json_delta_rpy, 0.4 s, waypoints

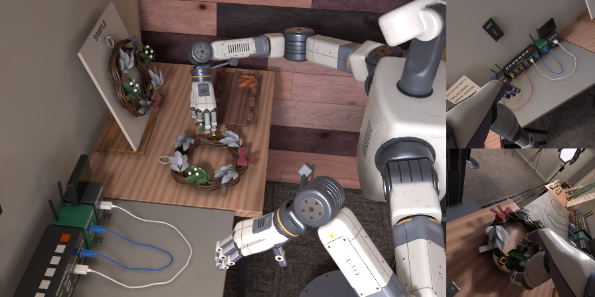R 561 -253 83, 0 -1 -100, -25 97 -1, 41, tips 15 20 124, 24 75 125, 6 75 125, -10 42 57, -22 42 51. L 381 402 284, 0 0 -100, -100 0 0, 96, tips 15 12 123, 21 -106 124, 4 -106 125, -13 -107 122, -28 -104 102. Base. Camera 371 1054 1141, 8 -75 -66, -99 -12 1

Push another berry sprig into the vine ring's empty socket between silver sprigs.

{"right": {"position": {"x": -1.8, "y": 0.8, "z": -11.0}, "rotation": {"roll": -0.3, "pitch": 0.4, "yaw": 0.7}, "grip": 0.23, "thumb": {"thumb_x": 4.0, "thumb_y": 40.0, "thumb_z": -15.0}, "index": {"index_x": -1.9, "index_y": -22.6, "index_z": -5.9}, "middle": {"middle_x": -1.0, "middle_y": -21.5, "middle_z": -7.0}, "ring": {"ring_x": -1.0, "ring_y": 1.1, "ring_z": -0.1}, "little": {"little_x": 0.0, "little_y": 0.0, "little_z": -0.9}}, "left": {"position": {"x": 0.1, "y": 0.0, "z": -0.1}}}
